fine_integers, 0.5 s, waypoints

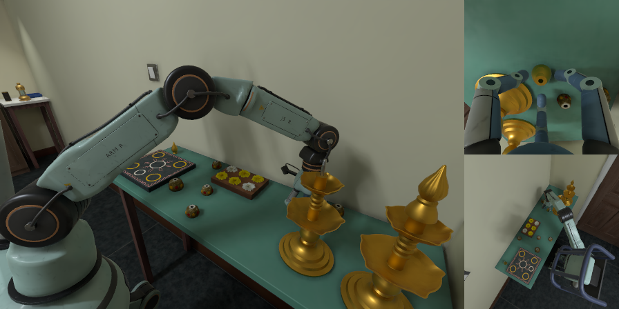R 457 -384 40, -5 -2 -100, 74 -67 -2, 49, tips 0 -33 146, 28 16 147, -28 17 147. Base. Camera -84 -514 489, 72 55 -44, 61 -80 0
45719,-38382,3973,-28682,-12693,751,4939,0,-3258,14638,2822,1627,14673,-2848,1651,14690,0,0,0

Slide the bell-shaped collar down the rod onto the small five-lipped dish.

45570,-38449,1524,-28681,-12690,754,4963,0,-3267,14637,2857,1604,14666,-2872,1682,14683,0,-18,0
